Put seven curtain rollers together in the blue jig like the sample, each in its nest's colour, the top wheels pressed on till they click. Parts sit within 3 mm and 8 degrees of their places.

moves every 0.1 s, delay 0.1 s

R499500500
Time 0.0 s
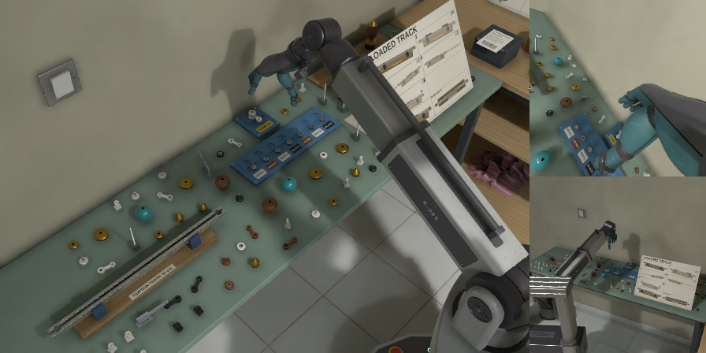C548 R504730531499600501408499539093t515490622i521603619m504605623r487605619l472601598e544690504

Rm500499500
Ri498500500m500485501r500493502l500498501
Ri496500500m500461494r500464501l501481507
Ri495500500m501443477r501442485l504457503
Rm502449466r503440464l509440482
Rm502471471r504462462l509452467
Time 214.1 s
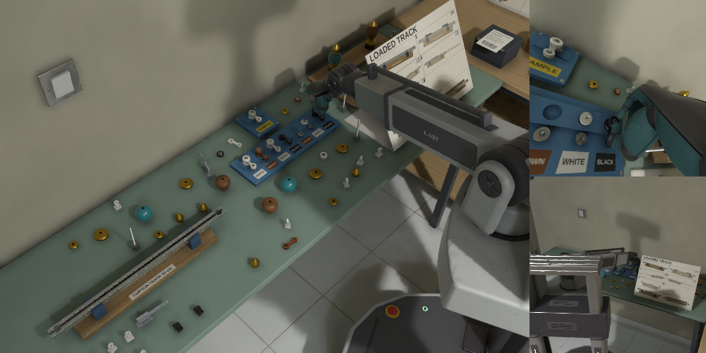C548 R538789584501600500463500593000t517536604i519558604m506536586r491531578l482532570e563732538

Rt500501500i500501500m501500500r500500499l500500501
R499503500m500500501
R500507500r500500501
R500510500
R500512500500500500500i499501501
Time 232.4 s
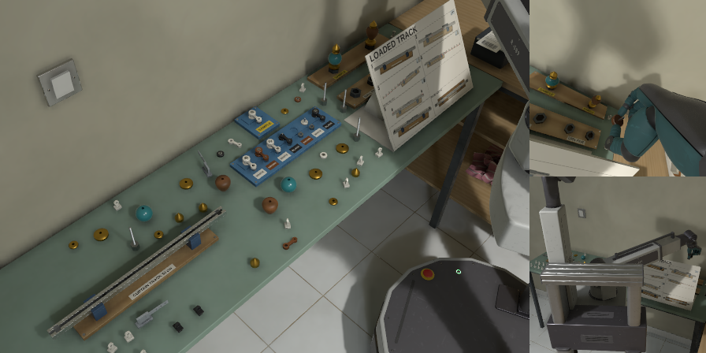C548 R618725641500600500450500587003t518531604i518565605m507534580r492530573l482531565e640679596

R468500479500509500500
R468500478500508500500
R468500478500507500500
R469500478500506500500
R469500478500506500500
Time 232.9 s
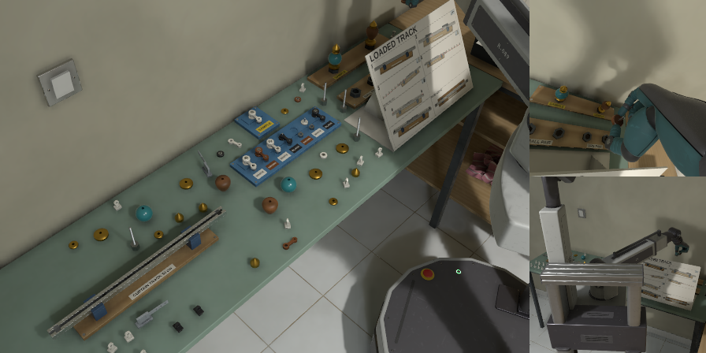C548 R601725629500600501465499594003t518531604i518565605m507534580r492530573l482531565e623680582

R469501478500506500500
R470502478499505500500
R469502477499504500500
R469502477500504500500
R470503478500504500500
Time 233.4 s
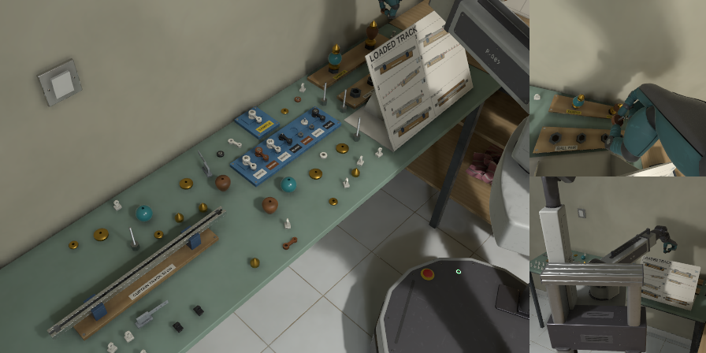C548 R584726616500600500474500597003t518531604i518565605m507534580r492530573l482531565e607680570

R470504478500504500500
R469505477500503500500
R470506477500503500500
R471507478499503500500
R470508478499502500500
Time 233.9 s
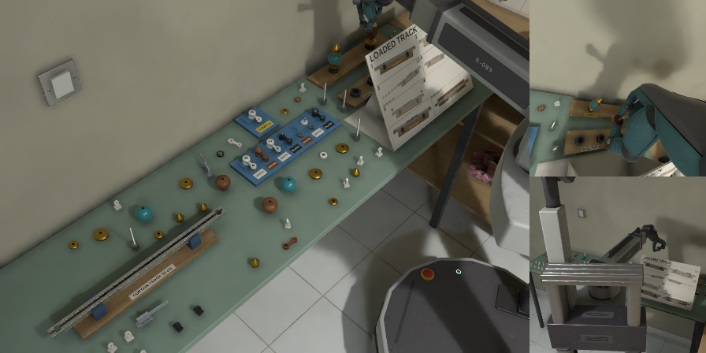C548 R568729604500600501481499598003t518531604i518565605m507534580r492530573l482531565e593682558

R471509478500502500500
R471510478500503500500
R471511478500502500500
R471513478500502500500
R472514479
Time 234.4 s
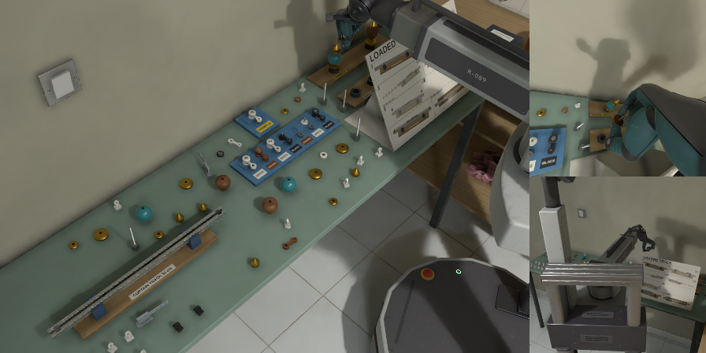C548 R553734592500600500485500599003t518531604i518565605m507534580r492530573l482531565e579686548

R473516480500501500500
R474518480500501500500
R474519480499501500500
R476521481499501500500
R477523483
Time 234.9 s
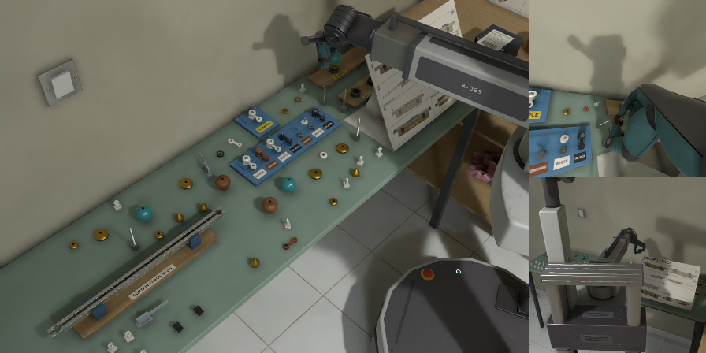C548 R537744580500600500488500599003t518531604i518565605m507534580r492530573l482531565e565694539

R479526484500501501500
R480528485
R482530487
R484532488
R486533490
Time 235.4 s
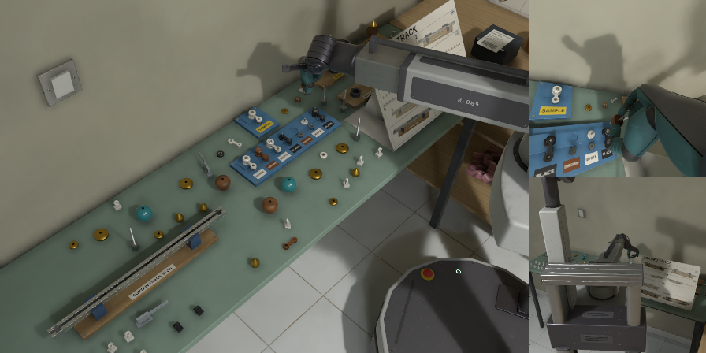C548 R526759571500600501489499599003t518531604i518565605m507534580r492530573l482531565e555706532

R490534492
R492536493
R494536496
R495534498
R497530498
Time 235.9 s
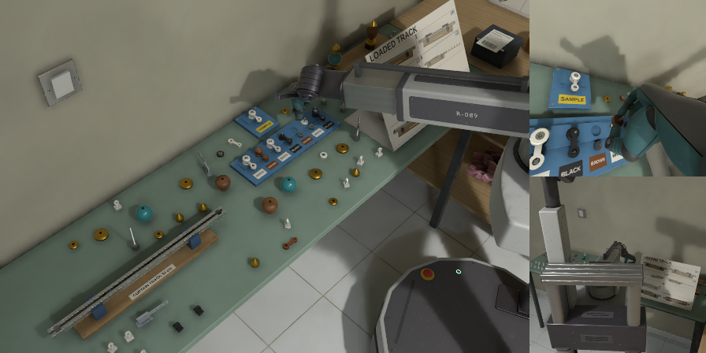C548 R521779567500600500489500599003t518531604i518565605m507534580r492530573l482531565e550722528

R499524499
R500515500
R500506501
hold
hold
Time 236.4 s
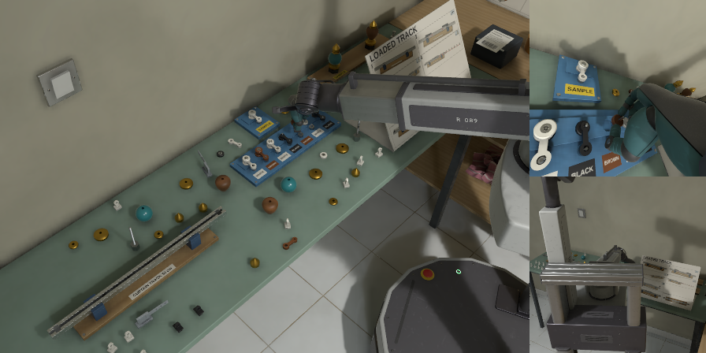C548 R521788567500600500489500599003t518531604i518565605m507534580r492530573l482531565e549731528

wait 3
R500501501
hold
hold
R500500501
hold
hold
R498503499500501499500
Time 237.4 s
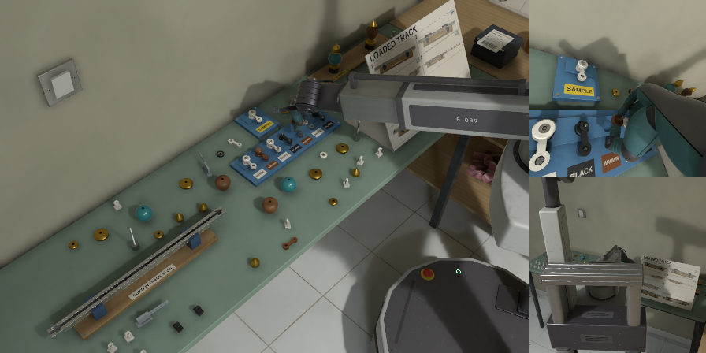C548 R521788567500600500489500599003t518531604i518565605m507534580r492530573l482531565e549732528

R497506497
R498509498
R499511499
R500511500
R500510501
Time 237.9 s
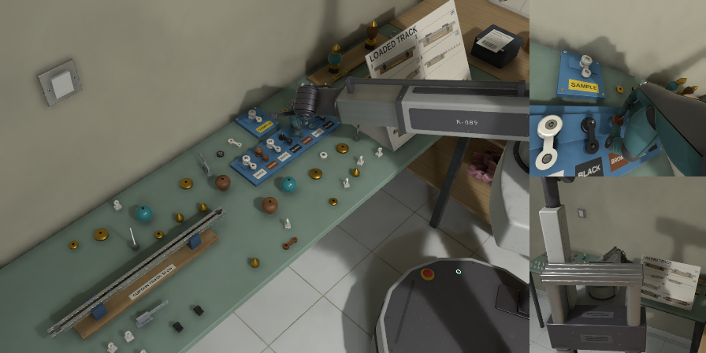C548 R520792566500600500490500600003t518531604i518565605m507534580r492530573l482531565e548735528

R500507501
R500505501
hold
hold
Rt501500500i500499500
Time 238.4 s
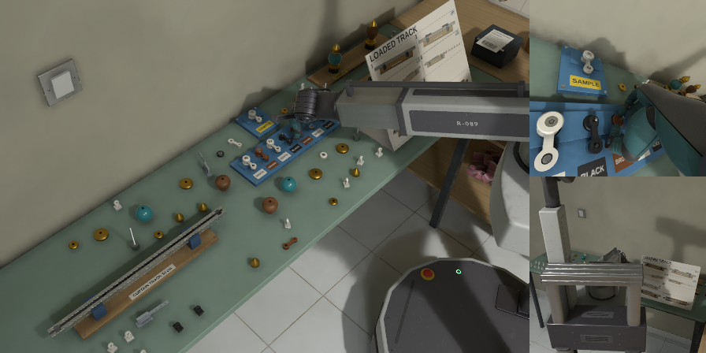C548 R521795566500600500490500600003t518531604i518564604m507534580r492530573l482531565e548737528

Rt501500500l500500501
Rt500499500i500501500l500500501
Rl501500500
Rl501500500
Rt500498500i500502501
